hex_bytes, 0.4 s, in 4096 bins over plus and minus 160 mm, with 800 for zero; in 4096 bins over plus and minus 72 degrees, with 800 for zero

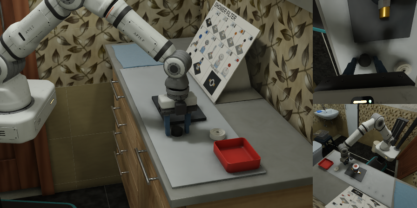R 62 721 1210, 1 100 0, 97 -1 23, 52. Base. Camera 1604, 0 46 89, 100 0 0

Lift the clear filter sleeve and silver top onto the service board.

83F80E5878048028A558B800800800
